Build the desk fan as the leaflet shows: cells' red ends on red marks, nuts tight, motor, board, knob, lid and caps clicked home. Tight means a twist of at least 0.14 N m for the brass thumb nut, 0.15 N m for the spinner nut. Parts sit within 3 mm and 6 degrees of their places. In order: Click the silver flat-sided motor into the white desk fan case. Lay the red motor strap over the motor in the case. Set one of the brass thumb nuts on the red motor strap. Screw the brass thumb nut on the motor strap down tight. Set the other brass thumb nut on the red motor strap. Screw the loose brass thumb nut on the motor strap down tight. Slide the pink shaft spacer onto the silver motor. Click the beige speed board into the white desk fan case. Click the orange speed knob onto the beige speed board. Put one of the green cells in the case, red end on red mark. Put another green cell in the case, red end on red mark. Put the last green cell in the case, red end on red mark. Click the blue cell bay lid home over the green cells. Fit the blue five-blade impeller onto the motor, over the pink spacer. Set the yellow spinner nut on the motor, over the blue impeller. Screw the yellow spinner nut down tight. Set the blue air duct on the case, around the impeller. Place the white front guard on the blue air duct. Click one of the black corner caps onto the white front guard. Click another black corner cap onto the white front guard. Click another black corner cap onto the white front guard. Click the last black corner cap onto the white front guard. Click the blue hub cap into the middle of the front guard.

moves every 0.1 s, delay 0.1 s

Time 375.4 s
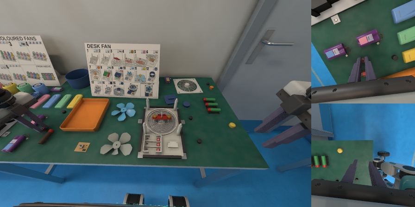C546 R586580290500600500485500401040e638528237 L366610310500600500523500597012e364537236 E501546

hold
hold
hold
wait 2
L501485500
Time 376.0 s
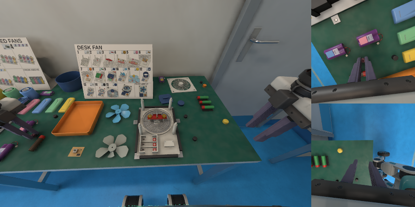C546 R584580293500600500488500401040e637528242 L363610306500600500520500598012e364537231 E499546

L504470500
L514459502500499500500
L526456504500498500500
L539464506499498500500e503491513
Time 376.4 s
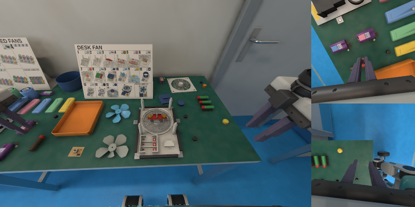C546 R584580293500600500488500401040e637528242 L368596306500600500519500598012e364536231 E499546

L550476507499498500500e504489519
L557487508499497500500e504489521
L559494508500497499500
L559498508500497499500
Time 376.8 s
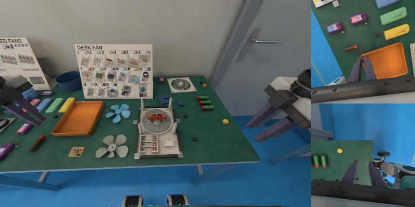C546 R584580293500600500488500401040e637528242 L390587309499600500515500599012e365532238 E499546

L559500508500497499500
L560501509500497499500
L560500509500497499500e516487536
L559500508500497499500e520487538
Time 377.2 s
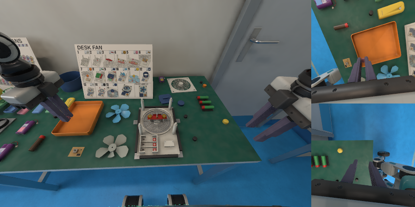C546 R584580293500600500488500401040e637528242 L416587313499600500510500599012e369528252 E499546

L559500508500497499500e524488539
L560501508500497499500e528488539
L560500508500497499500
L559499509501497499500
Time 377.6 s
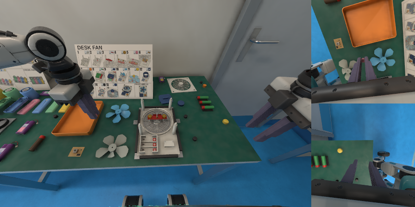C546 R584580293500600500488500401040e637528242 L442587316499600499505501600012e380522270 E499546

L559500509500497499500
L559500509500497499500e544492533
L559500508501497499500e546492529
L559500508501498499500e547495525
